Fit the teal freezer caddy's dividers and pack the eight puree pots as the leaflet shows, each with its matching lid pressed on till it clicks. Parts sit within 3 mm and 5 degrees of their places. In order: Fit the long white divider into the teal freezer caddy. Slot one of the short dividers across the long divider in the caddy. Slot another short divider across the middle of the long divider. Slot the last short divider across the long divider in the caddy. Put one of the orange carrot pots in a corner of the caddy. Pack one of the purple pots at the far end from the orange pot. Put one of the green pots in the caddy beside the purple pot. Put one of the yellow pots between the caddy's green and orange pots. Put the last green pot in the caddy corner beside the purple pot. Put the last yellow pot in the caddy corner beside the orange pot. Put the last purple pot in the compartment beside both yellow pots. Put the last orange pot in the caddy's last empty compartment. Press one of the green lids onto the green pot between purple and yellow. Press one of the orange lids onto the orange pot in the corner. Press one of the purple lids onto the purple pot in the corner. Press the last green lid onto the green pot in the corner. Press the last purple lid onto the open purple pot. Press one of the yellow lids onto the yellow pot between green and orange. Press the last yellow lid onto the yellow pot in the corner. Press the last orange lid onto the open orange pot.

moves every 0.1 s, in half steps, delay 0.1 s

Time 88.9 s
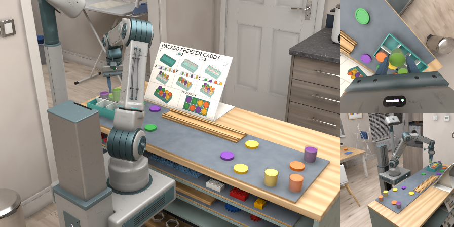C526 R425692698500600500401500483047e461608625

R406500568
R408502565
R426508555
R445514540
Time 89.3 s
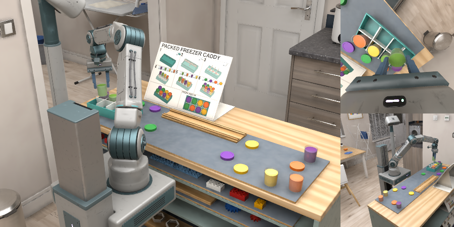C526 R406693712500600499401500483047e450620639

R472512521
R490504507
hold
hold
